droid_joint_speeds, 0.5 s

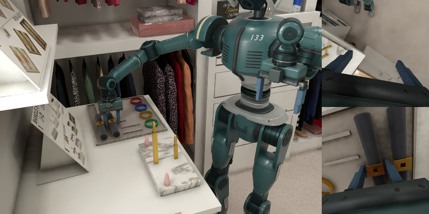R joints 55 61 -71 73 78 -74 122, 479 -451 31, 0 0 -100, 94 -35 0, 49. L joints 117 71 -90 131 -67 103 -118, 308 266 336, 0 0 -100, 0 100 0, 110. Torso joints 509. Base. Camera 1034 617 710, -56 -69 -46, -77 64 -4

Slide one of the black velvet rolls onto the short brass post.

[-0.02, -0.01, 0.00, -0.02, 0.00, 0.02, -0.01, 0.92, 0.00, 0.00, 0.00, 0.00, 0.00, 0.00, 0.00, 0.00, 0.000, 0.000, 0.000, 0.000]
